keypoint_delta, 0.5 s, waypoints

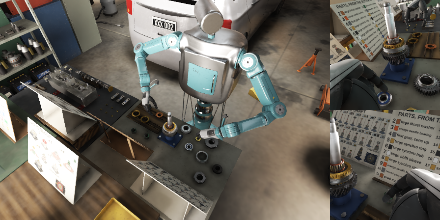R -117 974 891, 47 85 -25, -47 0 -88, 32, tips 15 14 124, 15 79 125, 6 43 74. L 190 990 693, -8 88 46, 99 1 16, 32, tips 15 -14 125, 15 -79 126, 6 -44 74. Base. Camera 1105, -3 74 68, 100 4 0

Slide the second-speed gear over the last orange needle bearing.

R500500500502500504498500496t500500500i500500500m500501500 L575544495535502485526503511t500501500i500500500m500500500 B500500500
